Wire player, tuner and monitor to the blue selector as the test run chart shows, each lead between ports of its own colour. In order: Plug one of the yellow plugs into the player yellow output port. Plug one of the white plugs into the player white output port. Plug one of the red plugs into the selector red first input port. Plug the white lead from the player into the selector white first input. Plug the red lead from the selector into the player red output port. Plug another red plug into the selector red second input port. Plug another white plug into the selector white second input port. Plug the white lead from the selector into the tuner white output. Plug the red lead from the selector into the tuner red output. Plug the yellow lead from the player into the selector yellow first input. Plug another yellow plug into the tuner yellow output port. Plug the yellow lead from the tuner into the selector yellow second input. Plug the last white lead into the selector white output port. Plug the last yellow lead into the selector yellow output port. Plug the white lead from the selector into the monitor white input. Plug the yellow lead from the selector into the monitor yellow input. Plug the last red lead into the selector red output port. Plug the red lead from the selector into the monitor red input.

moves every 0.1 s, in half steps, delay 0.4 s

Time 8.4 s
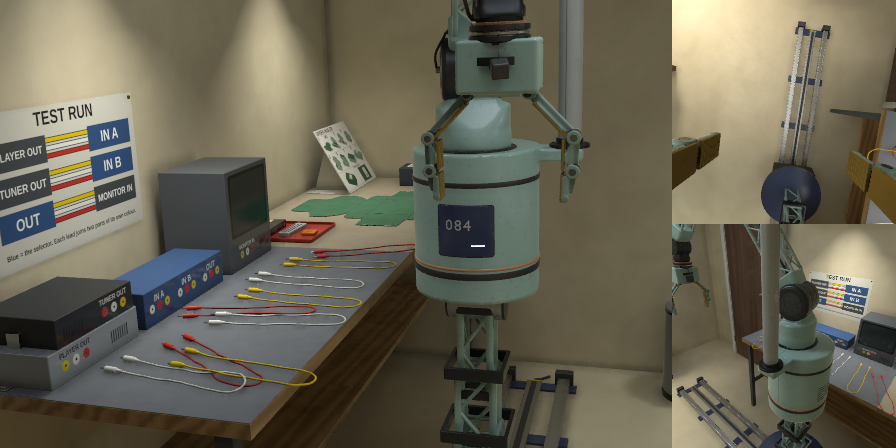C513 R560567566500600500405500532176e567390639

hold
B503500500
B509500500
B518500500
B528500501
B538499501
B546499501
B552500501
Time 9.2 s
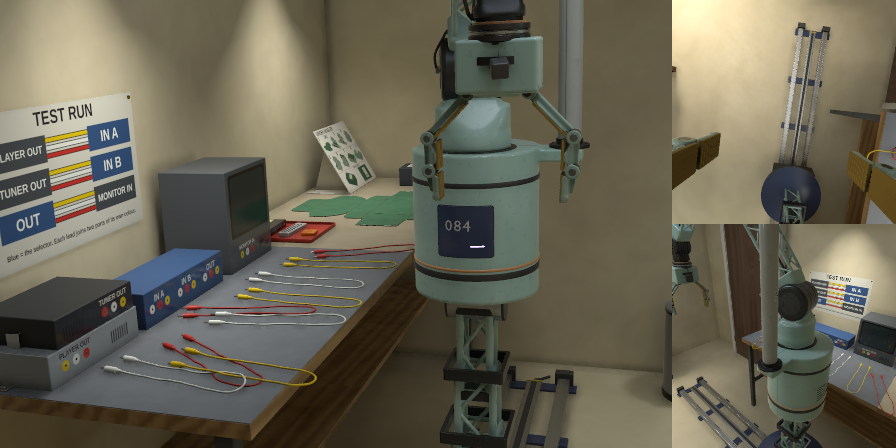C513 R559567564500600500405500532176e566390638

B558500501
B563499501
B566499501
B567499502
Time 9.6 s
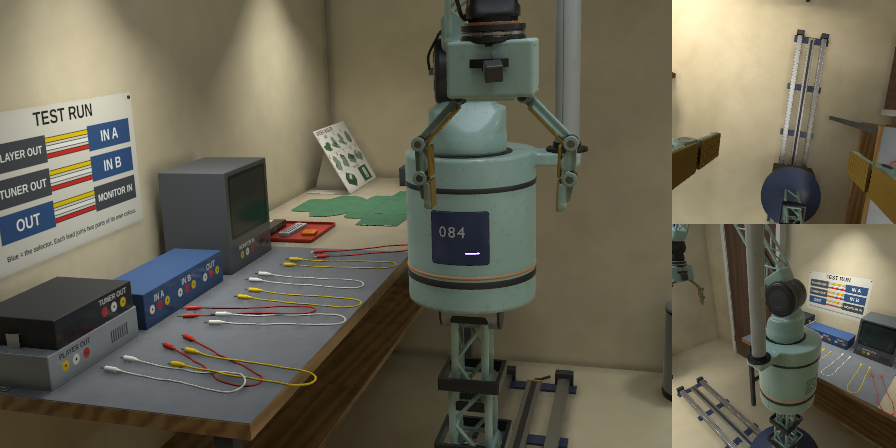C513 R554567548500600500405500532176e562390624

B567499502
B567499501
B565499501
B561499501
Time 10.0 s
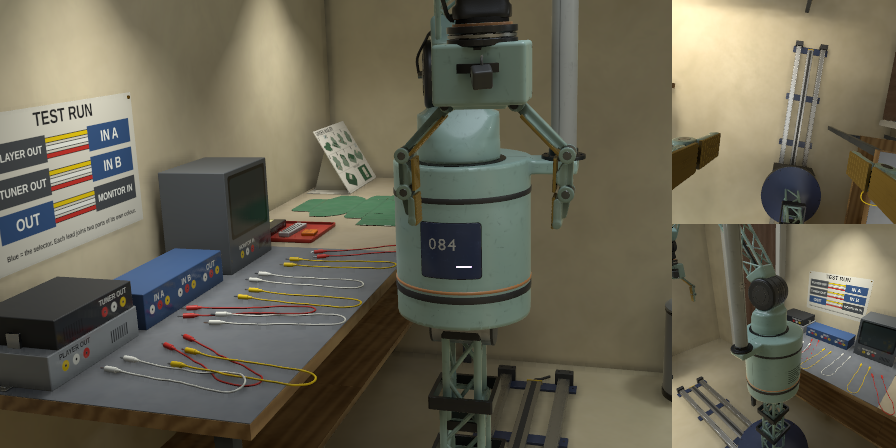C513 R547567526500600500405500531176e554390600

B555499501
B549499501
B541499501
B533499501
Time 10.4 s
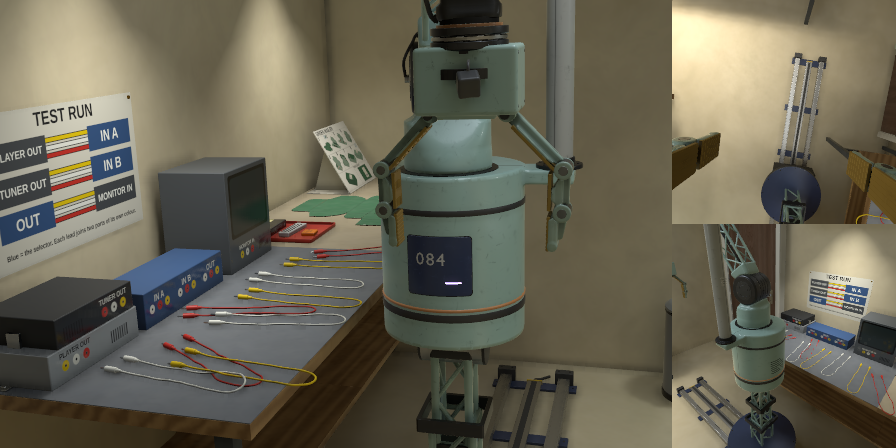C513 R538567497500600500405500531176e545390573

B525499501
B516500500
hold
hold
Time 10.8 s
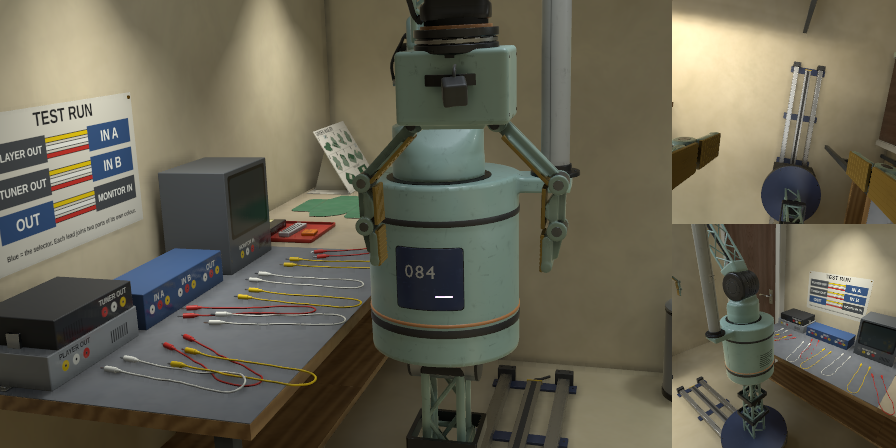C513 R532567478500600500405500531176e538390553

hold
hold
hold
hold
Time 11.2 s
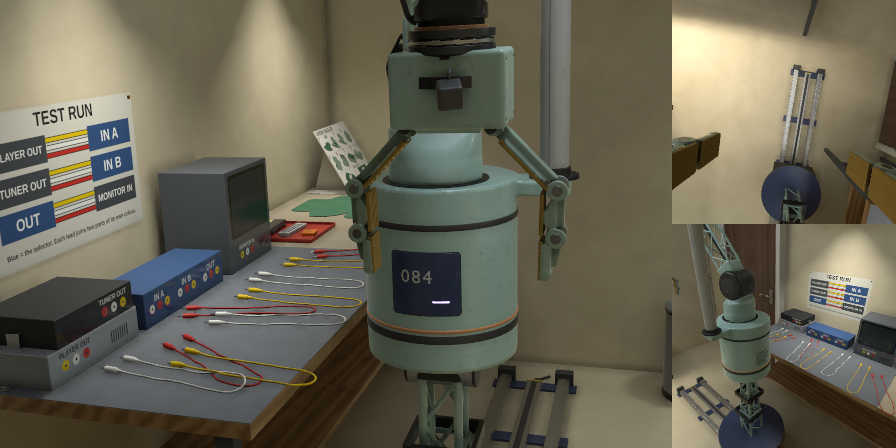C513 R530567473500600501405500531176e536390546

R479498510500506500460
R455498521500512500460
R428494534498518500460
R415492541498522502500
R404492550500526502460
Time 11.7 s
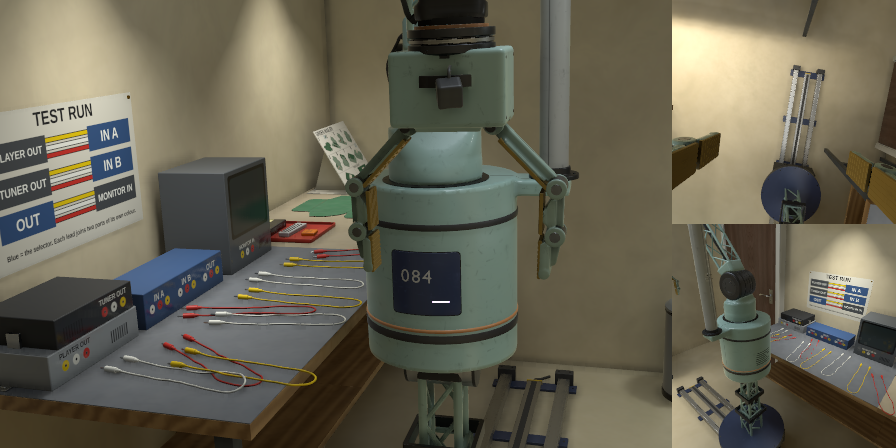C513 R530567473500600500405500531176e536390547

R400492551502526502460
R400494551502528504460
R400492553502530504460
R401492555502532504460
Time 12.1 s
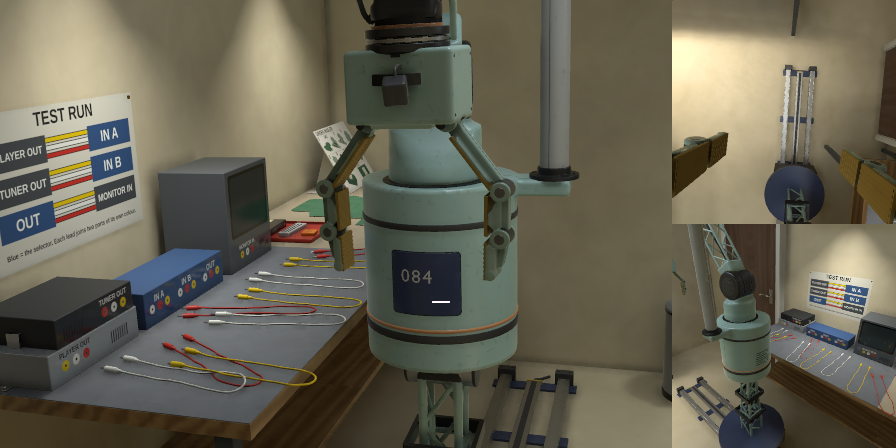C513 R517566479500600499409501542153e529387551

R401494557501532506460
R405494560501526506460
R405492562501522506460
R404494566502520504500
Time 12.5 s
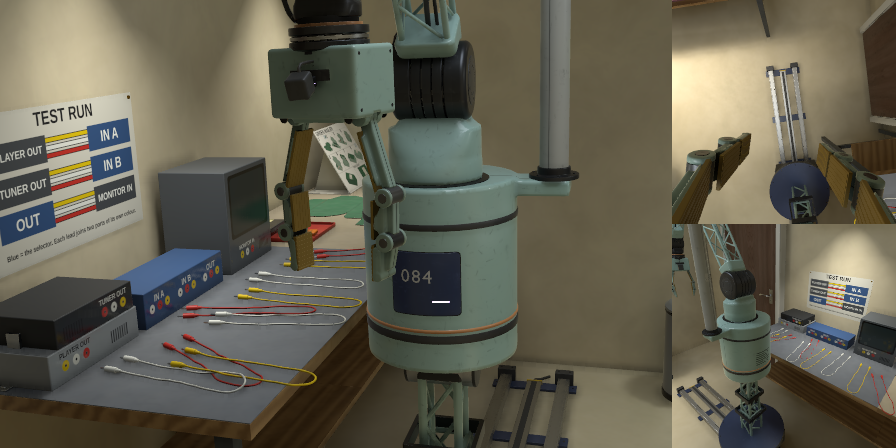C513 R496564490500600498420502560096e518385558

R408496566504520504500
R412496571504520504500
R415494575503522506500
R419496580503526506500
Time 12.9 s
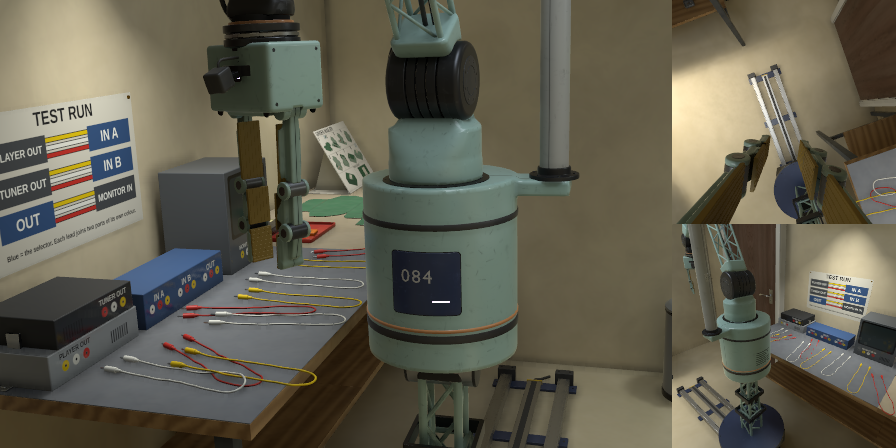C513 R476563502499600497433502574038e508383566

R422496584503528506500
R426496586504528504500
R430496589504526504500
R434496591504526504500
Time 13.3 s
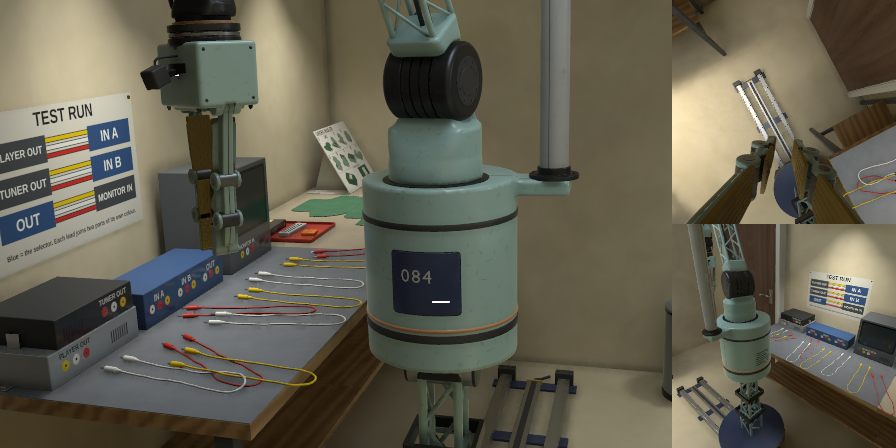C513 R457562516498600497445502584027e499381575

R437498594504528504500
R443496598504528504500
R445496601503528506500
R448496603506528505500
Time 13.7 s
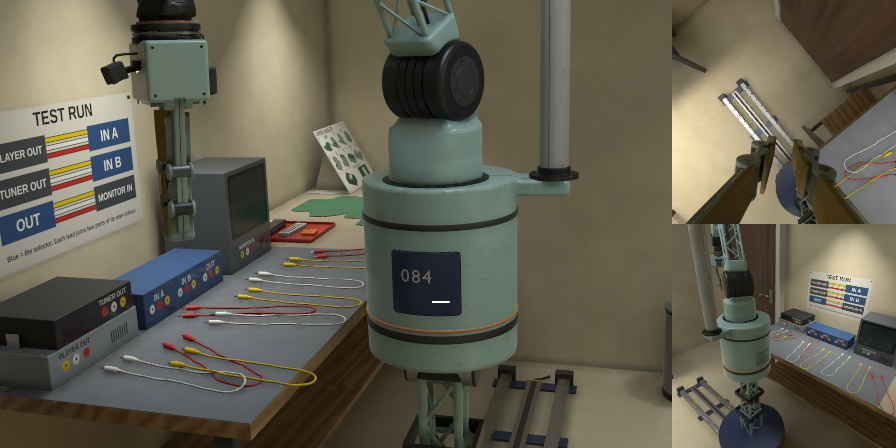C513 R442561534497600497463501593027e492380584

R454498604506528505500
R460498604506528505500
R466496609506526505500
R472496612506524503500
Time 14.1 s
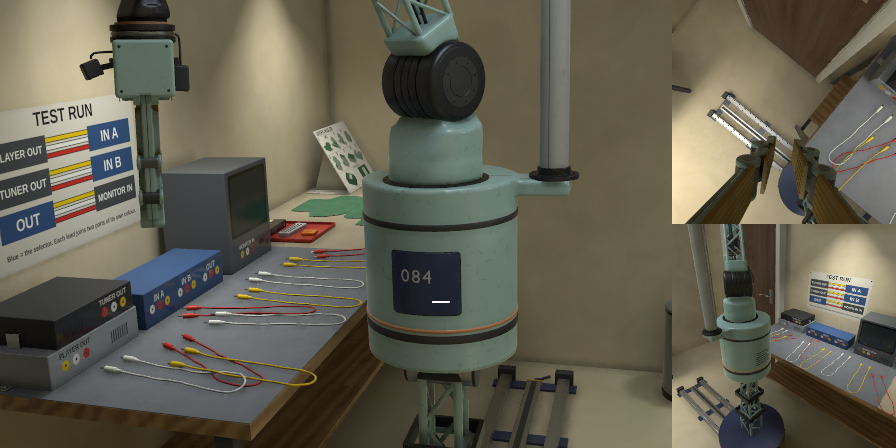C513 R429560554495600497482502598027e487378595

R476498610506524503500
R478498610506526503500
R482496611506528503500
R485496613506532503500
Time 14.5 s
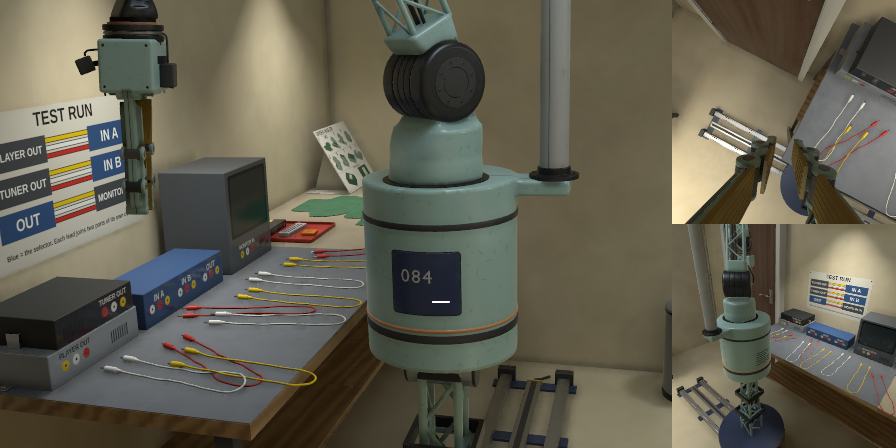C513 R420560576494600498502502600027e484377606

R489498614508536503500
R491498614508536503500
R492498612508534503500
R494496608506532503500
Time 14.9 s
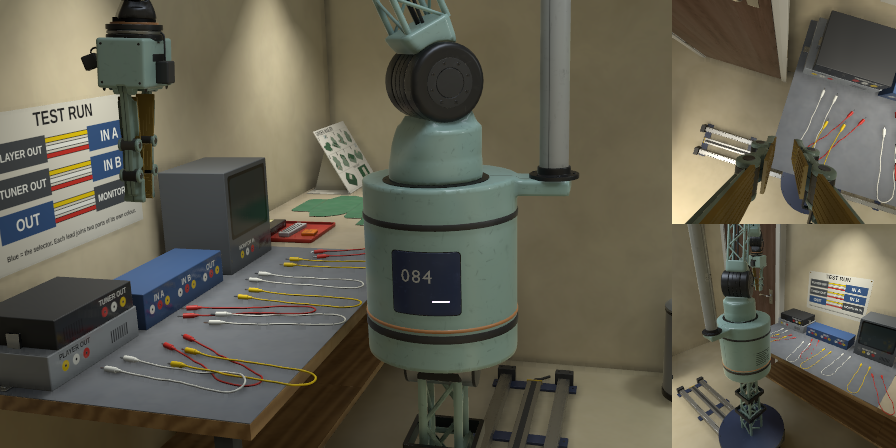C513 R416559596493600499517502598027e482376618

R497496598506528503500
R498498576508522501500
R498498552508514501500
R499500526
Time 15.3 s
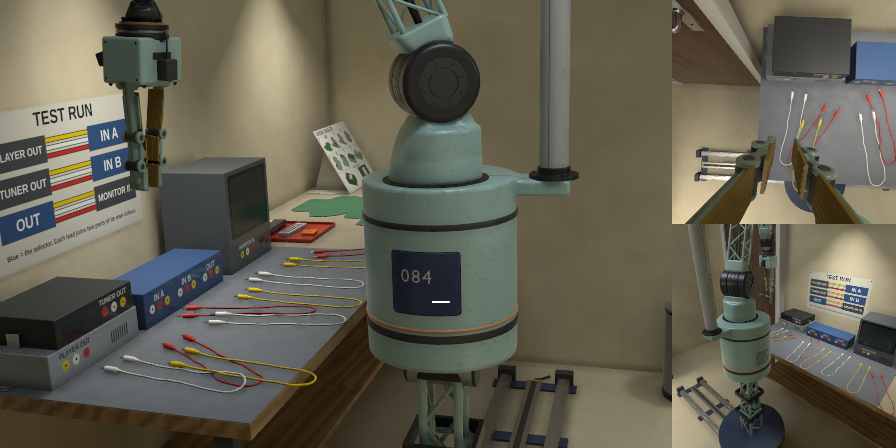C513 R413559622492600502544502590027e482375629

R501500510
R500500500504500498500
hold
hold
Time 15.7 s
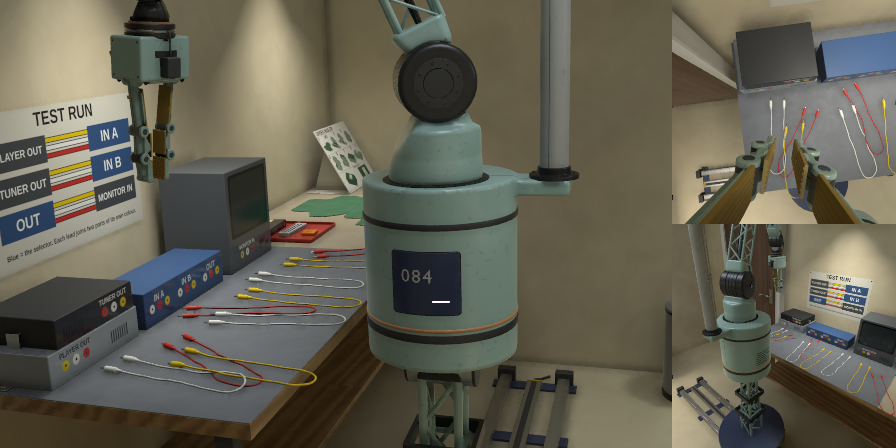C513 R412559638491600504557502582027e482374636

hold
R500504500
R500512502e502512500
R500520500e504522500
